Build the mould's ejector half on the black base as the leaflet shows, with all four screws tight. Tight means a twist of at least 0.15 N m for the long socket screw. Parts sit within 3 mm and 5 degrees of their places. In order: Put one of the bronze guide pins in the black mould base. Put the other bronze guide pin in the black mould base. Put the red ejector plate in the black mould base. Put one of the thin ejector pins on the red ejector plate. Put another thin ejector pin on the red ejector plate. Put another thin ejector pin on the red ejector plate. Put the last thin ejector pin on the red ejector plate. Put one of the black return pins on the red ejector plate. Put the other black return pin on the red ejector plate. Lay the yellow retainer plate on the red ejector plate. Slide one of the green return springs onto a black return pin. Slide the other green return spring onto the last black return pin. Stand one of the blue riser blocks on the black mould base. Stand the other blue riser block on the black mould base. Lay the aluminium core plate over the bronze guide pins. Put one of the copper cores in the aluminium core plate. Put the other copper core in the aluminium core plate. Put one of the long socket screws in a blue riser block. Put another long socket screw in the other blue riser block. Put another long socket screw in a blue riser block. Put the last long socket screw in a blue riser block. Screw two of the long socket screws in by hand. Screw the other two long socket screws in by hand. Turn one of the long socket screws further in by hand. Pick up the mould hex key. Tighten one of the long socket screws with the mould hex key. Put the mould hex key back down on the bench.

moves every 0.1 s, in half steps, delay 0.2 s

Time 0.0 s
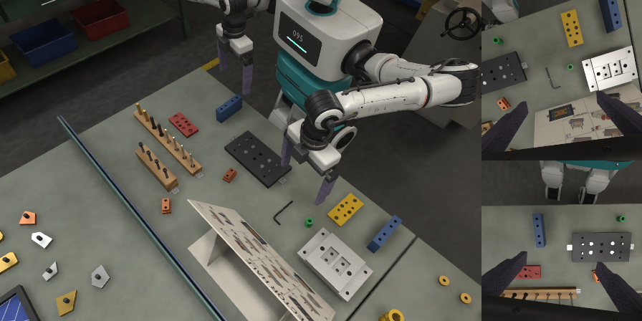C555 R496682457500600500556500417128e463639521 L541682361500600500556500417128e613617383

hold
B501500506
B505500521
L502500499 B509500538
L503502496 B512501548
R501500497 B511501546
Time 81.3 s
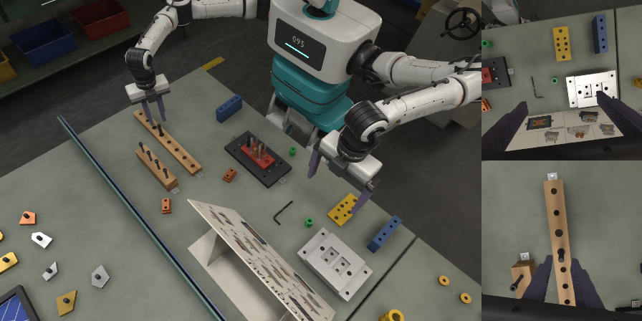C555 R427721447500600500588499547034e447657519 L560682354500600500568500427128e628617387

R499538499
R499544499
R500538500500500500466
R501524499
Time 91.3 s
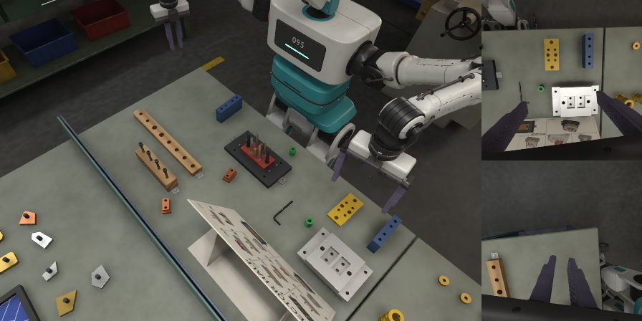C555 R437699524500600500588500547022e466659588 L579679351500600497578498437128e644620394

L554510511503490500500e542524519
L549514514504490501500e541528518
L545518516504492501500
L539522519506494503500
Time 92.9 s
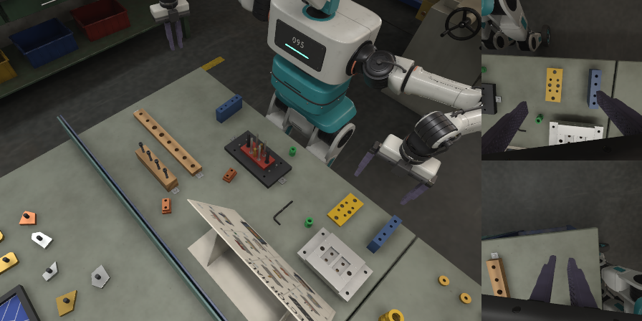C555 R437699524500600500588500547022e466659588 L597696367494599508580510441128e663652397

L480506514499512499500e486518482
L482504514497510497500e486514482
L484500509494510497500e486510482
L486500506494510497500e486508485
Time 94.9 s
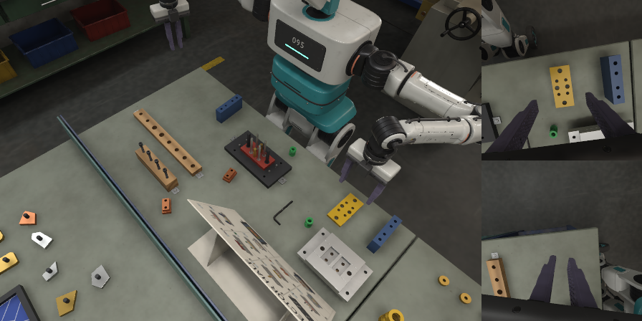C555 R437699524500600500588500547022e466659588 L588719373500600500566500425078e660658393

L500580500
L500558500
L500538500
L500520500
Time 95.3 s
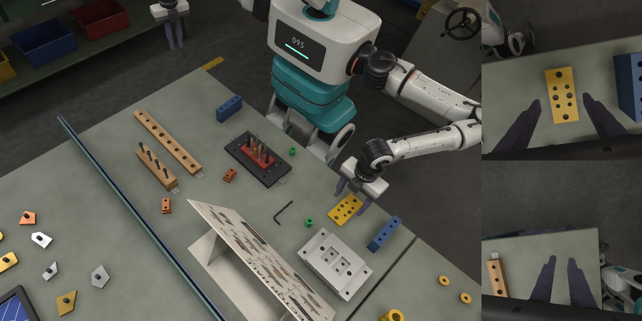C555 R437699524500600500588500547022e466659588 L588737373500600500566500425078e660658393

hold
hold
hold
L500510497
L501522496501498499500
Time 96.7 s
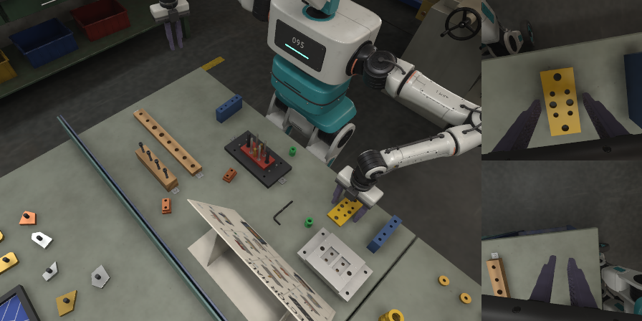C555 R437699524500600500588500547022e466659588 L588744373500600500567500425078e659659391

L500500500500500500490
L500500500500500500490
L500500500500500500490
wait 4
L500476500
L500452500
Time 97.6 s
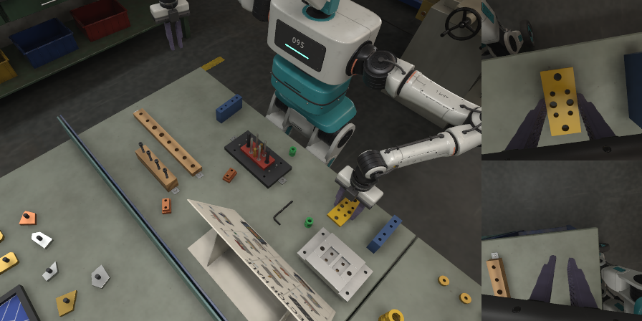C555 R437699524500600500588500547022e466659588 L588744373500600500567500425056e659659391

L500428500
L499414501
L500410500
L499412499
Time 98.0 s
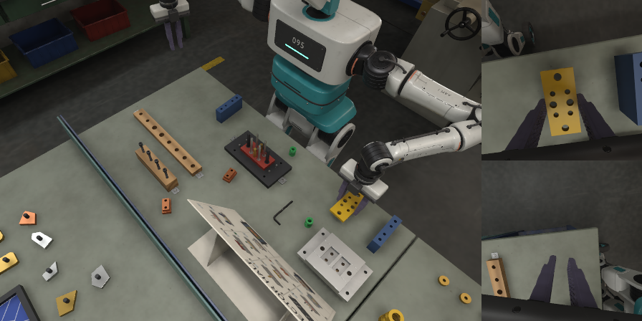C555 R437699524500600500588500547022e466659588 L588731373500600500567500425056e660658393

L497414500
L493418505500504500500
L467434522500520500500
L439456542500536500500
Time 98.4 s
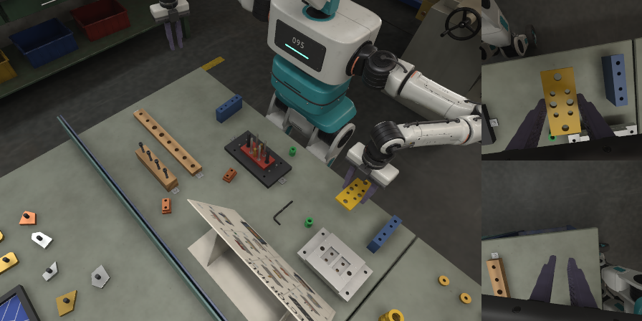C555 R437699524500600500588500547022e466659588 L588712373500600500566500425056e659658392

Re500500500 L415480556500550500500e423512439
L402496565500558500500
L398500570500562500500
L398502572501562501500
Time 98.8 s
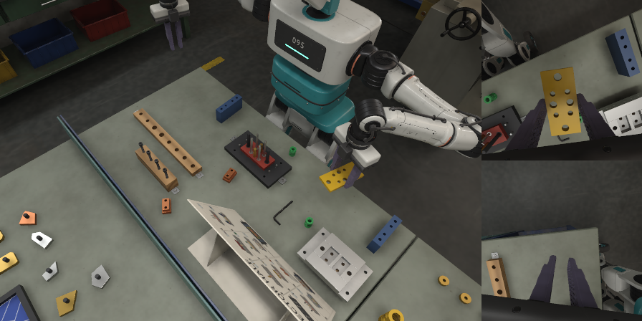C555 R437699524500600500588500547022e466659588 L571707384501600499536499407056e642661379

L398502572501562501500
Re499500501 L398502572501562501500e372490472
Re499500501 L396502571501562501500e377466484
L398500570500562503500e377468497
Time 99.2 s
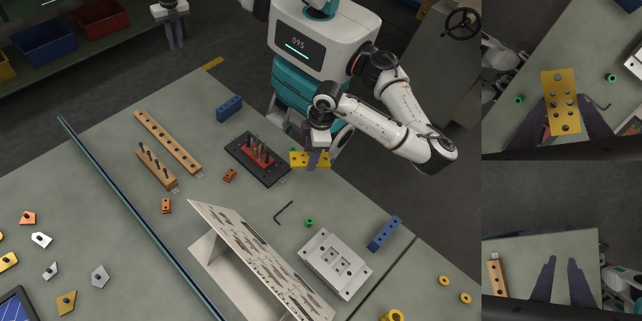C555 R437699524500600500588500547022e466659588 L549708400501600500489500401056e614662370

L398500570500562503500e374482509
L399500568501560501500
L409504560501554501500
L425508551501546501500
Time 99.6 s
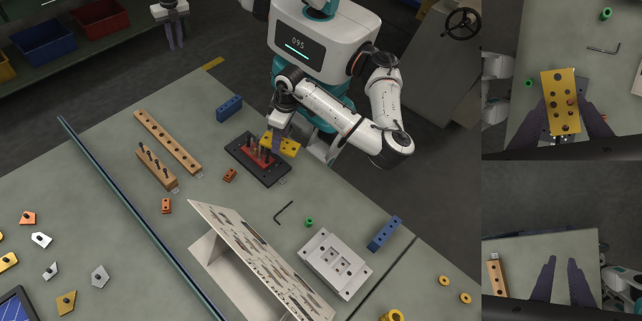C555 R437699524500600500588500547022e466659588 L527708416501600499445500416056e585657372

L454518531500528503500
L480524514500512503500
L493516502
hold
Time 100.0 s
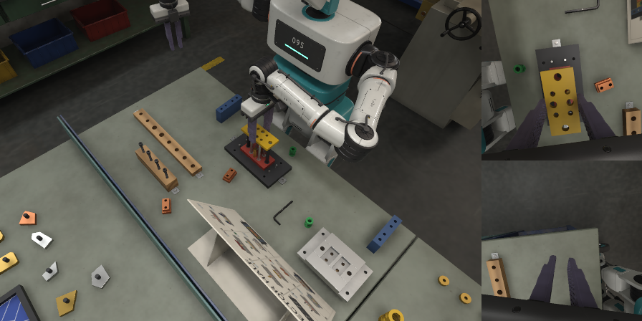C555 R437699524500600500588500547022e466659588 L516712424500600499427500432056e573659377

hold
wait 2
L501500499
L503504500
L504504498
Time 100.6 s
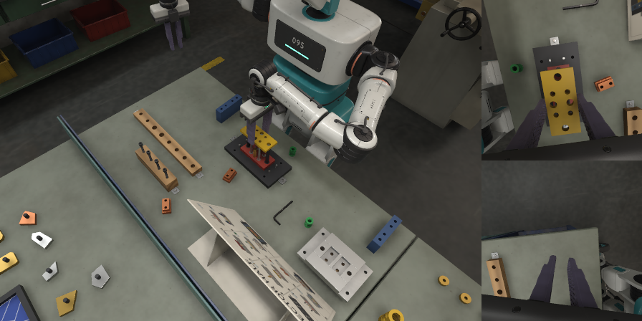C555 R437699524500600500588500547022e466659588 L516713424500600500427500431056e573660376

L503504497
L501506499
L501508501
L501508501
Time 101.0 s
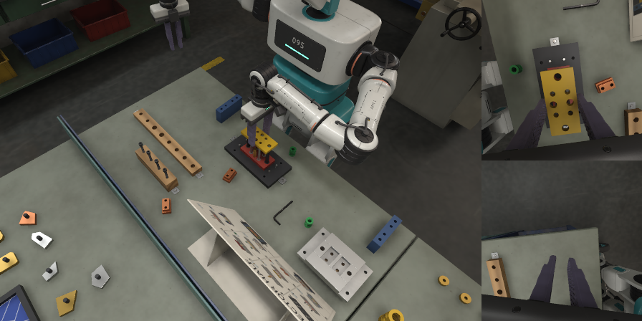C555 R437699524500600500588500547022e466659588 L517715423500600500427500431056e574661376

L500506500
L500506500
L500508500
L500508500
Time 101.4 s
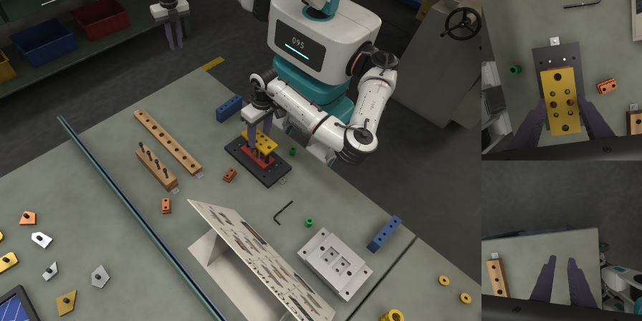C555 R437699524500600500588500547022e466659588 L517717423500600500427500431056e574662376

L500508500
L500508500
L500508500
L500508500
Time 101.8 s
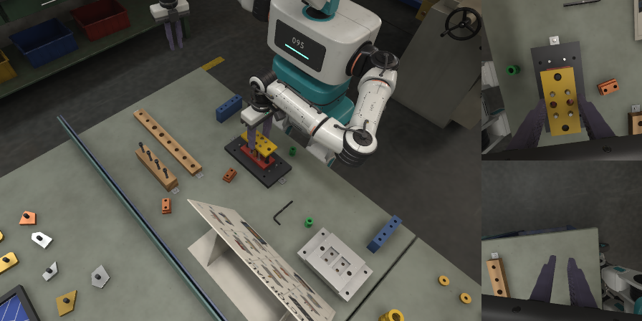C555 R437699524500600500588500547022e466659588 L517720423500600500427500431056e574663376

L501508501
L501508501
L500508500
L500508500
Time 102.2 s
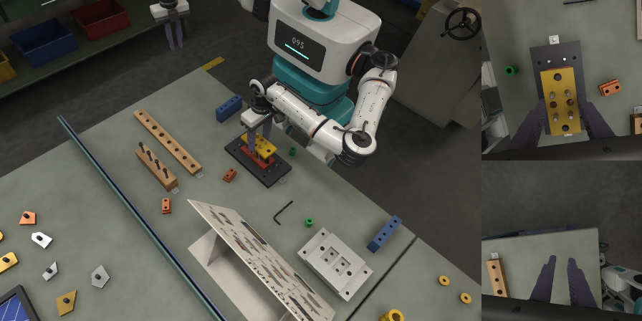C555 R437699524500600500588500547022e466659588 L517722423500600500427500431056e574665376

L500508500
L500506500
L500506500
L500508500
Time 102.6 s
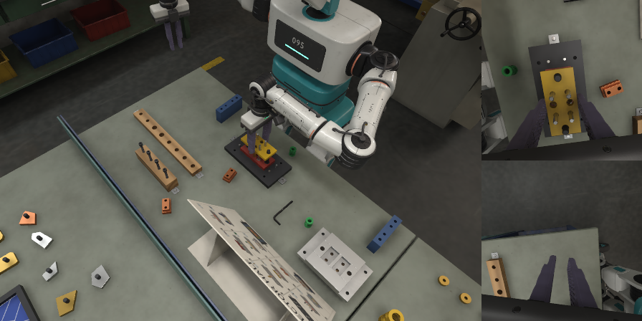C555 R437699524500600500588500547022e466659588 L517725423500600500427500431056e574666376

L501510501
L503508500
L501508499
L500508500
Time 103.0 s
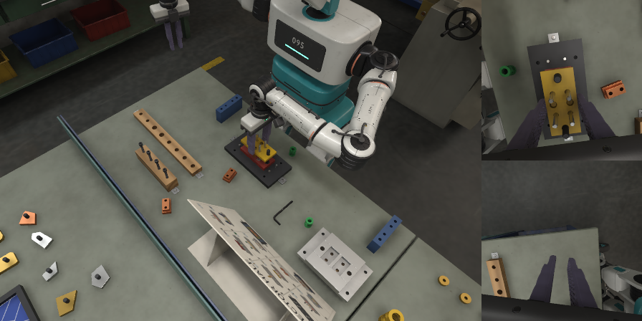C555 R437699524500600500588500547022e466659588 L517727423500600500427500432056e575667376

L500508500
L500508500
L500508500
L500508500
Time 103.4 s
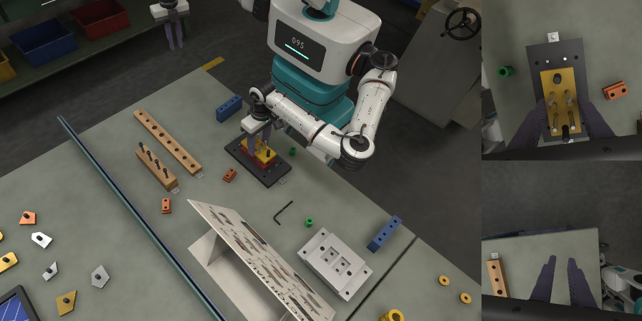C555 R437699524500600500588500547022e466659588 L517729423500600500427500432056e575668376

L500508500
L501508499
L503508500
L501508501
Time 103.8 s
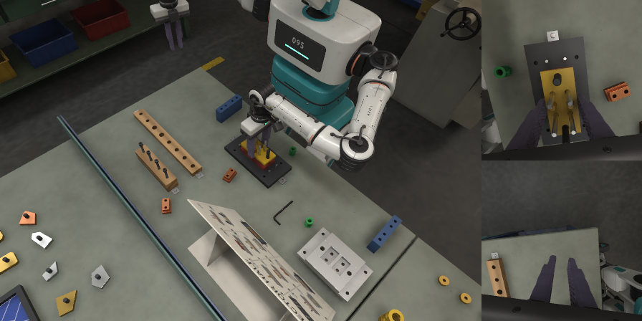C555 R437699524500600500588500547022e466659588 L517732423500600500427500431056e575670376

L500508500
L500508500
L500508500
L500508500e500498500
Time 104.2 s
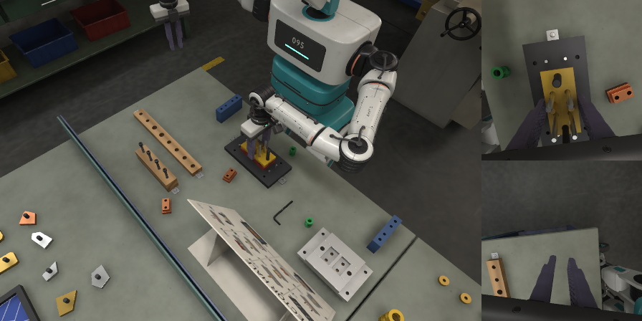C555 R437699524500600500588500547022e466659588 L517734423500600500427500432056e575671376

L501506499e500496500
R500500500
hold
hold
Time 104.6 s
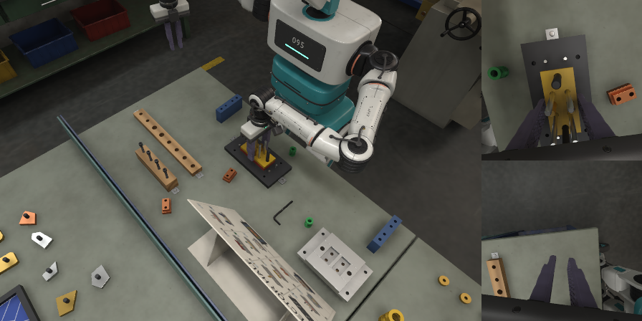C555 R437699524500600500588500547022e466659588 L517736423500600500427500432056e575671376

hold
L500498500
hold
hold
hold
L500500500500500500512
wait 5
L500490500
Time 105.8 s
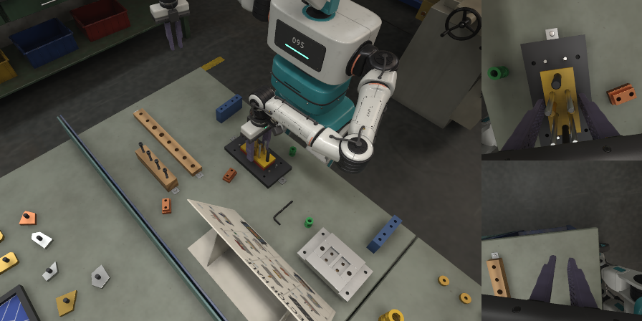C555 R437699524500600500588500547022e466659588 L516736423500600500427500431068e575671376

L500466500
L503440500
L500420500
L503412500
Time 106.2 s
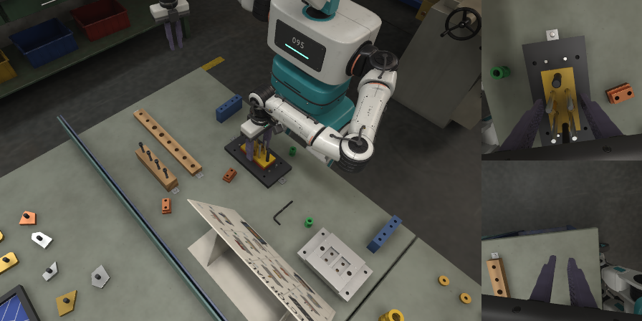C555 R437699524500600500588500547022e466659588 L517731423500600500427500431068e575667376

L507410501
L529424507501500499478e515446495
L570456517e542458486
L606486525
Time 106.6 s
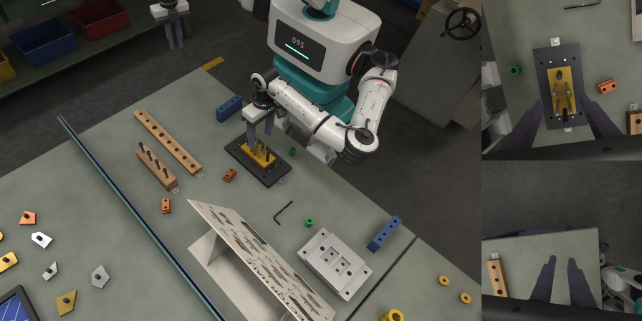C555 R437699524500600500588500547022e466659588 L518712424499600500427499432068e575657375

L622506529
L611526526
L578552518
L543576512
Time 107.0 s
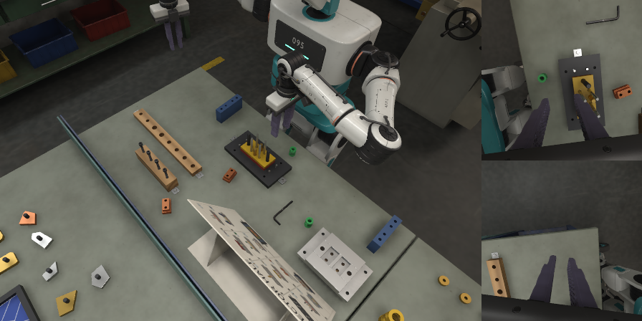C555 R437699524500600500588500547022e466659588 L541709428499600500427499431046e590656371

L517588505
L504584501
L501564501
L501542501
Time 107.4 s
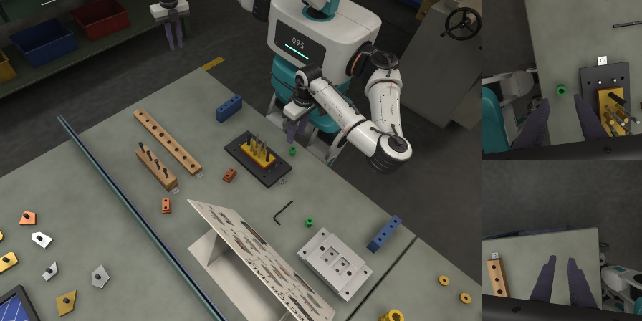C555 R437699524500600500588500547022e466659588 L549726430500600500427500431046e594667371

L500520500
hold
hold
L500518497
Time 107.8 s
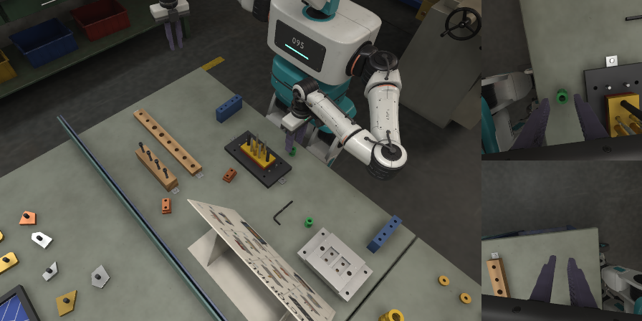C555 R437699524500600500588500547022e466659588 L549733430500600500427500431046e594670371

L501534496
L503538497
L500534500
L499520501
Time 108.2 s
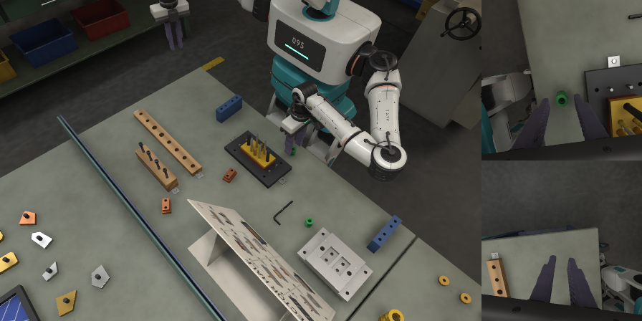C555 R437699524500600500588500547022e466659588 L549738430500600500427500431046e596673371

hold
L500500500
L500500500500500500460
L500500500500500500460
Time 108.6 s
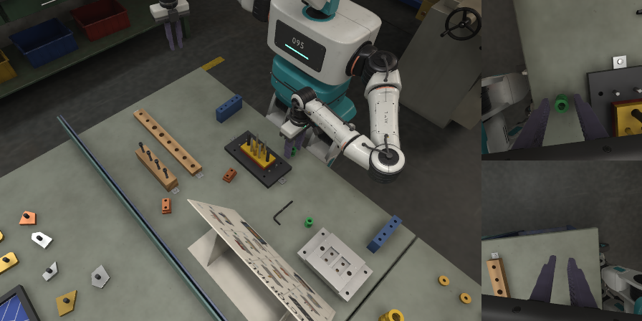C555 R437699524500600500588500547022e466659588 L549742430500600500427500431046e596675371

L500500500500500500460
L500500500500500500466
hold
hold
